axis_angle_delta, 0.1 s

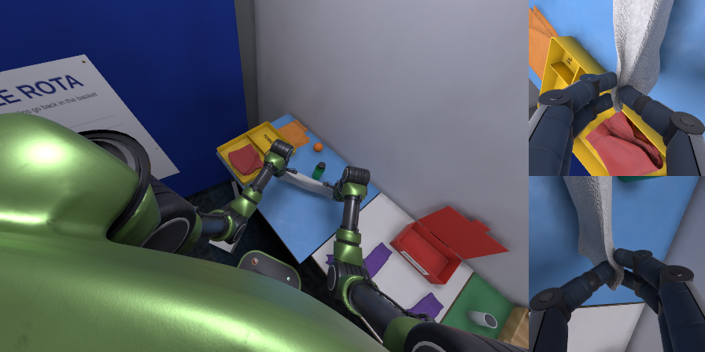R 580 -143 147, 54 0 -84, 84 0 54, 0, tips 0 -10 144, 12 5 147, -12 6 147. L 582 147 146, 54 0 -84, -84 0 -54, 1, tips 0 10 144, 12 -7 148, -12 -8 147. Base. Camera 95 28 933, 45 21 -87, 42 -91 0

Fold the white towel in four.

right position: 0.0 0.0 0.0; thumb: 0.0 2.1 -1.1; index: 0.0 -1.9 -1.0; middle: 0.0 -1.9 -1.0
left position: 0.0 0.0 0.0; rotation: -1.00 0.00 0.02 0.1; gripper: 0.0; thumb: 0.0 -2.2 -1.2; index: 0.0 2.1 -1.1; middle: 0.0 1.8 -0.9
base: 0.0 0.0 0.0
